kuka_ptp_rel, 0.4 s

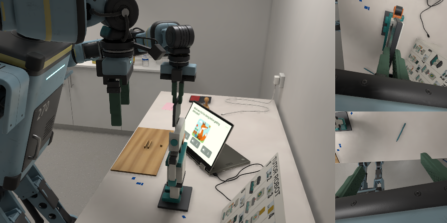R joints 3 134 30 103 132 -88 30, 409 -346 491, 0 0 -100, 0 -100 0, 110. L joints 118 4 -80 64 94 -103 -39, 540 0 386, -1 -1 -100, 99 -17 -1, 8. Torso joints 467. Base. Camera 520 -991 757, -1 92 -39, 100 2 1

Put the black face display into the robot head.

L: PTP_REL {A1 -0.17, A2 -1.26, A3 0.01, A4 -0.76, A5 -0.24, A6 0.20, A7 0.45}
L: GRIP(0.5)
